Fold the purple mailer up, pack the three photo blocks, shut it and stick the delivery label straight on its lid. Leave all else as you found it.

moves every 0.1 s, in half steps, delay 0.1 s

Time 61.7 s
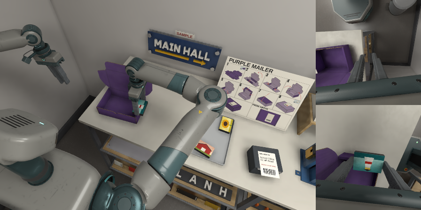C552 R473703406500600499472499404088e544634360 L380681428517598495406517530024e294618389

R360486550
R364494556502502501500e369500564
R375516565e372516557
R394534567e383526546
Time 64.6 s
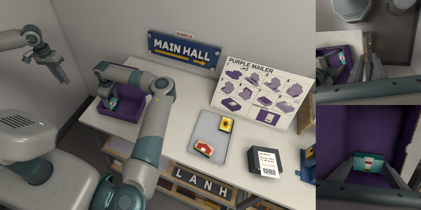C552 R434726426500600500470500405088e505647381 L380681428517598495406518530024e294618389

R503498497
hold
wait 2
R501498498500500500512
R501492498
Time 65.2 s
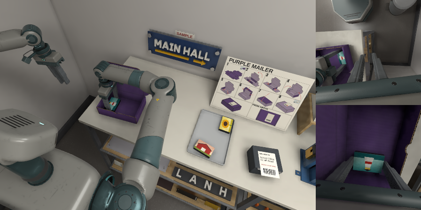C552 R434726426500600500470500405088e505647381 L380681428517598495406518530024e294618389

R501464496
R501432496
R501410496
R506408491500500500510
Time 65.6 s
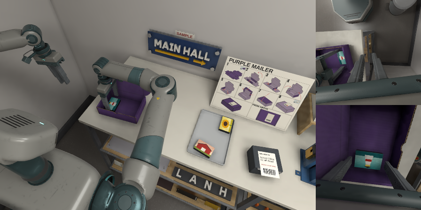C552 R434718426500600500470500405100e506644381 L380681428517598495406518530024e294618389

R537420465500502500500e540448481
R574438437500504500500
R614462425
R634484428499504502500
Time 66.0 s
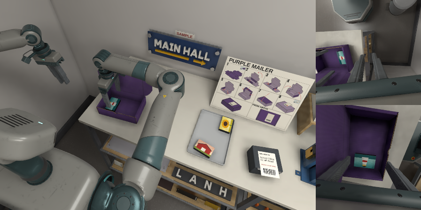C552 R442705419500600501468501405110e513634377 L379681428517598495406518530024e294617390

R644500437e630502433
R647508444498504499500
R648510451498504499500
R650512454498504499500
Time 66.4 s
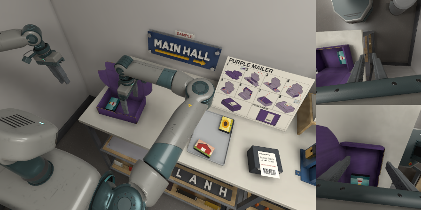C552 R467704408500600501466501406110e537633365 L380681428517598495406518530024e294617390

R652512459498504499500e605516408
R652512464499504497500e595514407
R654510471499504497500e584514407
R653508477498504499500e576518407
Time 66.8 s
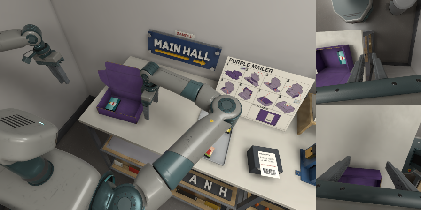C552 R495707402500600501464501407110e557636348 L380681428517598495406518530024e294618389

R654506480500504500500e567518408
R656504482500504500500e560518410
R655502484501504498500e547512420
R654500486501504498500
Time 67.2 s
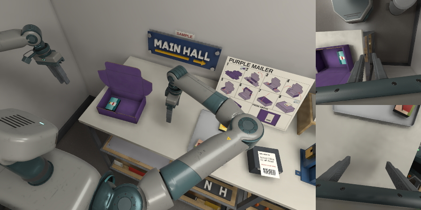C552 R523708398499600500462500407110e571639330 L380681428517598495406518530024e294618389

R652498485501504498500
R653496483
R653498483499504497500
R653498483e516508459
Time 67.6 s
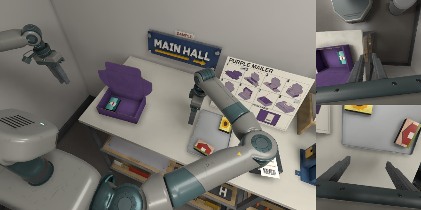C552 R551708396499600500460500408110e578642316 L380681428517598495406518530024e294618389

R653500483501504498500e513502462
R651506483
R645524482
R630538483
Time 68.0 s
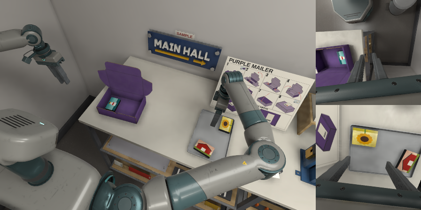C552 R579709393499600500458500409110e581643308 L380681428517598495406518530024e294618389

R586534489
hold
R506502500
hold
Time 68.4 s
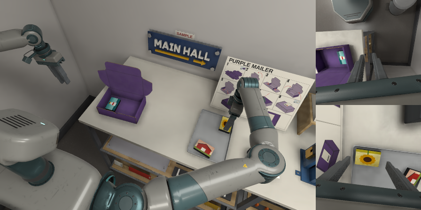C552 R593714391499600500458500409110e581647306 L380681428517598495406517530024e294618389

hold
hold
hold
R497498501
R496498500
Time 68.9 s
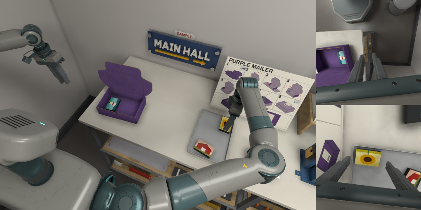C552 R593714391500600500458500409110e581647306 L380681428517598495406517530024e294617390

R496498500
hold
hold
hold
R501522498
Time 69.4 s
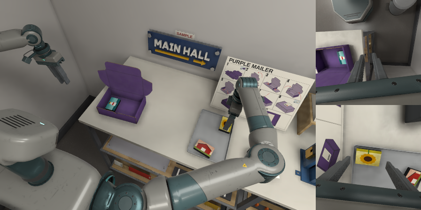C552 R593714391500600500458500409110e581647306 L380681428517598495406517530024e294617390

R503544499
R503558499
R502552501500500500500e497518512
R501534498e497506512
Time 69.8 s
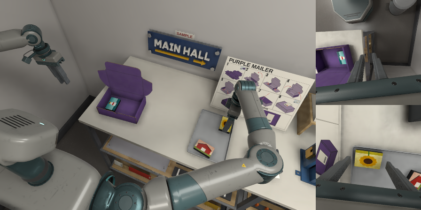C552 R593721391500600500458500409110e581649307 L380681428517598495406517530024e294618389

Re498500506
hold
R499496497500500500460
R498496499500500500460
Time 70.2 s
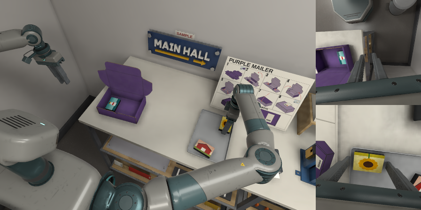C552 R593725391500600500458500409110e581650307 L380681428517598495406517530024e294618389

R498498499500500500460
R498498499500500500490
R499498497500500500490
R499498497500500500490
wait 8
R499468497
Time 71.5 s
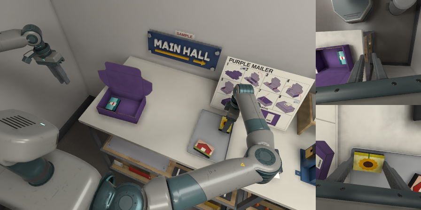C552 R593725391500600500458500409088e581650307 L380681428517598495406517530024e294618389

R494440498
R461414502500498500500
R420412507500496500500
R381434513
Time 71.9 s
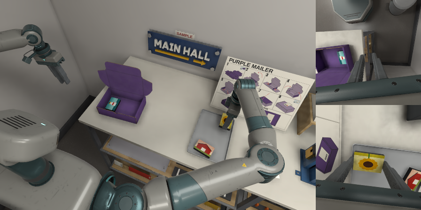C552 R590715391500600500459500409088e581647306 L380681428517598495406517530024e294618389

R359460515500496500500e490476526
R348486515499496502500
R344496513499496502500
R342504513499496502500
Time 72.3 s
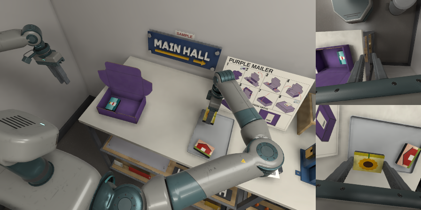C552 R565708395501600500461501408088e580643309 L380681428517598495406517530024e294618389

R342506513499496502500e473492567
R342506513499496502500
R340504514499496502500
R340500512499496502500
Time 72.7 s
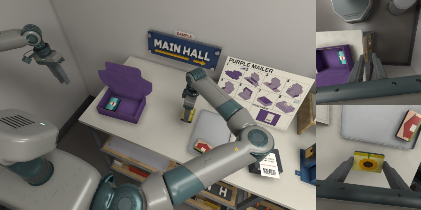C552 R537709398501600500463501407088e576641320 L380681428517598495406517530024e294618390

R342496513499496502500e447486591
R346488514499496502500
R345484516499496502500
R346478520501496503500
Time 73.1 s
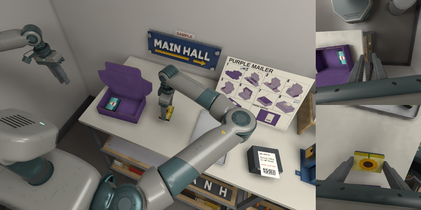C552 R508708401501600500465500406088e567639336 L380681428517598495406517530024e294618390

R349476524501496503500e413478595
R351472529501494503500e400476596
R352470532e393476591
R352474538500496500500e385482588
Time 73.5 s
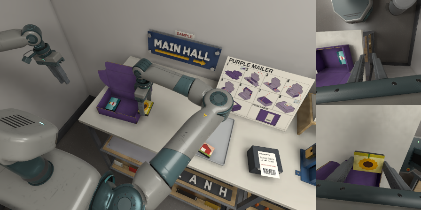C552 R480704406500600500468500405088e551635354 L380681428517598495406517530024e294618389

R356482544e379486581
R368506555
R388526561
R428528545
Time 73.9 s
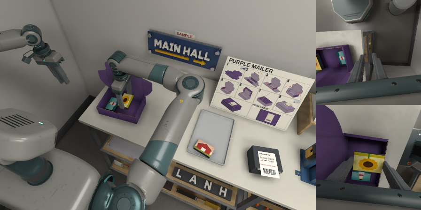C552 R454703415501600499469499405088e529632369 L379681428517598495406518530024e294617390

hold
hold
R505498498
hold
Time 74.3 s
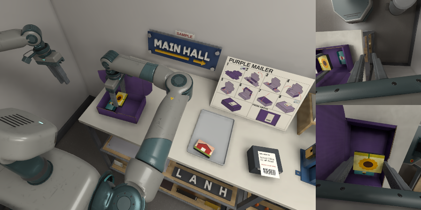C552 R448706420500600500469500405088e520635375 L380681428517598495406518530024e294617390

R500504500
R502528505
R507554509
R508576507e502544505
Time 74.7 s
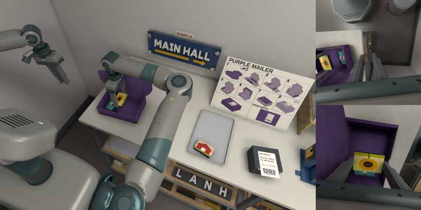C552 R448709420500600499469500405088e520636375 L379681428517598495406518530024e294617389

R506584502
R503572499
R501554496
R501528498
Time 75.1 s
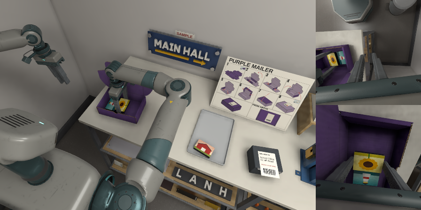C552 R449723422500600499469499405088e520644376 L380681428517598495406518530024e294617390

hold
hold
hold
R501498496500500500512
R501492496
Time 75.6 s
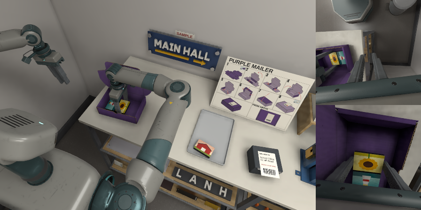C552 R449726421500600500469500405088e520646376 L380681428517598495406518530024e294617390

R501464496
R501432498
R501410498
R506408490500504500510e504446491
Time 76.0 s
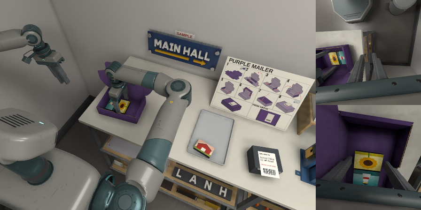C552 R449720422500600500469500405100e520644376 L380681428517598495406518530024e294617390

R533416459500526500500e539442472
R568430426500552500500e578446451
R603454408500570500500e612462430
R626476406499578502500e621474417
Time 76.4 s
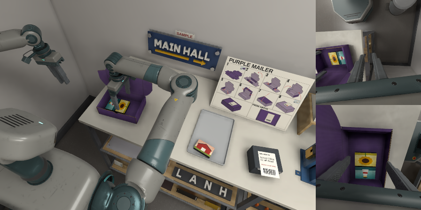C552 R454705416500600500456500410110e527633371 L379682428517598495406518530024e294617390

R637492410497580501500
R641502416497578501500
R642506419498578499500
R644508419498578499500
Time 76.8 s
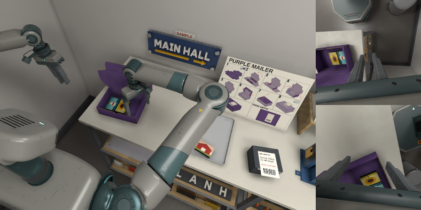C552 R477702400500600501419500442110e549629354 L380681428517598495406518530024e294617389

R644506419498578499500e600508374
R646508420498578499500e592510366
R643508421498578499500e583516361
R643508421498578499500e571520358
